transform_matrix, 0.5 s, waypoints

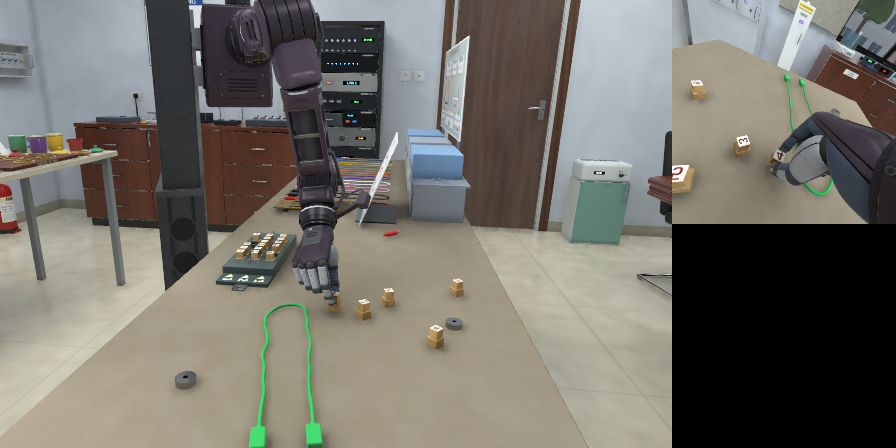R 128 -565 31, 24 -17 -96, -58 -81 0, 3, tips 13 28 104, 13 50 106, 6 37 59, -9 33 53, -18 33 48. Base. Camera -74 -1239 359, 28 92 -28, 96 -29 1
matrix: 0.778 -0.582 0.237 0.128 -0.557 -0.813 -0.169 -0.565 0.291 -0.001 -0.957 0.031; gripper: 0.003; thumb: 0.013 0.028 0.104; index: 0.013 0.050 0.106; middle: 0.006 0.037 0.059; ring: -0.009 0.033 0.053; little: -0.018 0.033 0.048
base: 0.000 0.000 0.000

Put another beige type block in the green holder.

matrix: 0.514 -0.844 0.152 0.098 -0.807 -0.536 -0.249 -0.493 0.292 0.005 -0.956 0.088; gripper: 0.000; thumb: 0.013 0.035 0.103; index: 0.014 0.042 0.104; middle: 0.006 0.037 0.057; ring: -0.009 0.034 0.051; little: -0.018 0.034 0.045
